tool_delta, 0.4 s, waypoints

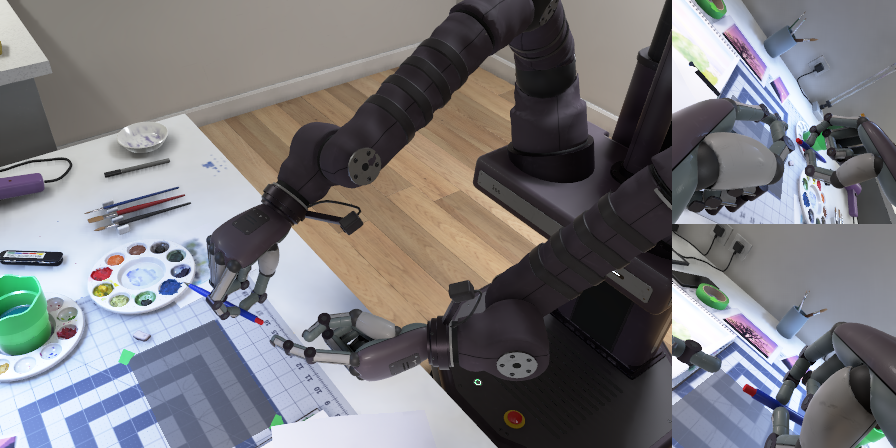R -130 629 566, -25 94 -25, -67 -35 -66, 0, tips 15 31 121, 18 49 124, 7 38 65, -9 37 57, -23 35 52. L -16 613 568, -72 1 69, 66 -30 69, 0, tips 35 -89 106, 29 -118 140, 5 -31 67, -9 -29 61, -21 -30 56. Camera 762, 0 64 77, 100 -1 0

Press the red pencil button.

R500500500t500504498i501494496m500500500r500500500l500500500 L501508526507498500500t500500500i500500500m500500500r500500501l500500501
